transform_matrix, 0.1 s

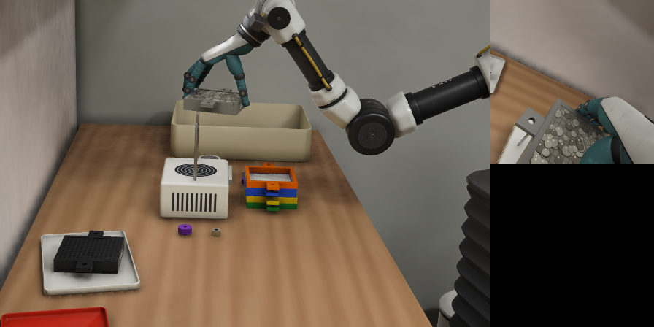R 606 -373 246, 3 4 -100, 91 -42 1, 96, tips 15 -13 122, 21 110 122, 4 108 124, -13 108 121, -28 102 104. Base. Camera 970 1227 623, -25 -92 -30, -97 25 5
matrix: 0.417 0.908 0.030 0.606 0.908 -0.418 0.036 -0.373 0.045 0.012 -0.999 0.246; gripper: 0.096; thumb: 0.015 -0.013 0.122; index: 0.021 0.110 0.122; middle: 0.004 0.108 0.124; ring: -0.013 0.108 0.121; little: -0.028 0.102 0.104
base: 0.000 0.000 0.000

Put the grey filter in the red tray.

matrix: 0.416 0.909 0.028 0.608 0.908 -0.417 0.033 -0.369 0.042 0.012 -0.999 0.247; gripper: 0.092; thumb: 0.015 0.023 0.126; index: 0.020 0.089 0.127; middle: 0.004 0.097 0.125; ring: -0.013 0.102 0.123; little: -0.028 0.102 0.103
base: 0.022 0.022 0.061
